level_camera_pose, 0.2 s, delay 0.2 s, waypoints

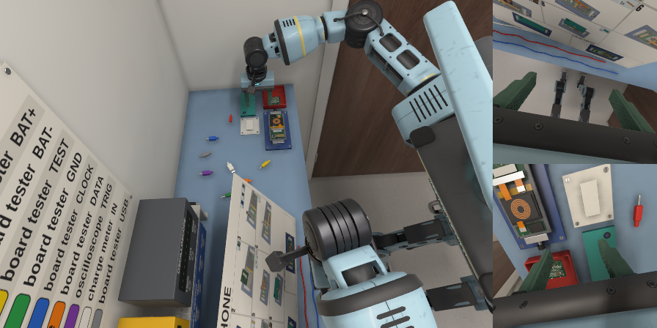R -19 734 749, 0 100 0, -100 0 -1, 68. L 87 579 132, 0 100 0, -5 0 100, 110. Base. Camera 796, -7 83 55, 100 9 0
R495683437500600500400500499068 L522645283500600500495500600110 B500500500

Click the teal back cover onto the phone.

R485689449499600500400499500068
